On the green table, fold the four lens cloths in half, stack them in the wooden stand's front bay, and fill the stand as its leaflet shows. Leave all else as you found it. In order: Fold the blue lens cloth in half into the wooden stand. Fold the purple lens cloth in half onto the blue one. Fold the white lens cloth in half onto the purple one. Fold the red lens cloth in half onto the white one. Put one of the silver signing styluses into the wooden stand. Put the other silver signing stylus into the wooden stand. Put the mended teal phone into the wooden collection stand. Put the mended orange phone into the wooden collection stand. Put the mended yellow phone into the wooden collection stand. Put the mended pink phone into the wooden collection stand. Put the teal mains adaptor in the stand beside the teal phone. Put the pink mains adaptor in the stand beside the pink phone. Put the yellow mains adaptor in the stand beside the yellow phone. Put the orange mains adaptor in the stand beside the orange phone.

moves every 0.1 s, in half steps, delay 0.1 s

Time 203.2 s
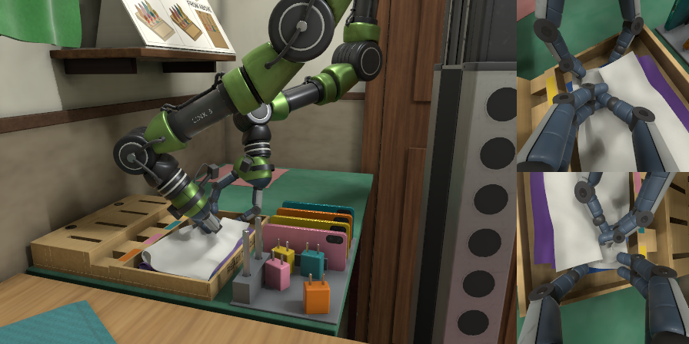C514 R481577460447581474416454528040t500471646i512528647m488528647e564494522 L473578448528572564569532435000t500499641i512499644m488501644e516482420

L487502505
hold
hold
hold
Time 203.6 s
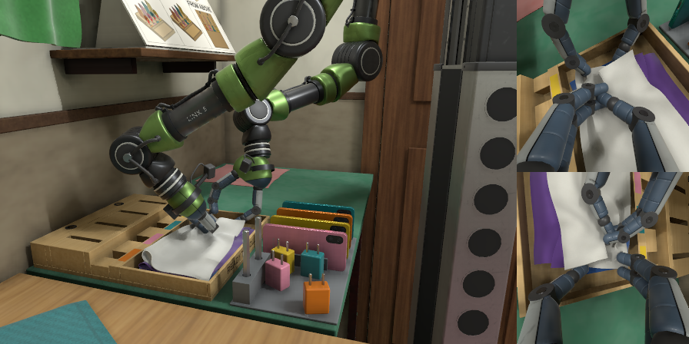C514 R481577459447581474416454528040t500471645i512528647m488528647e564494522 L472578448528572564569532435000t500499641i512499644m488501644e513481420

hold
L498500500
L498498500
L498492500
L500488498
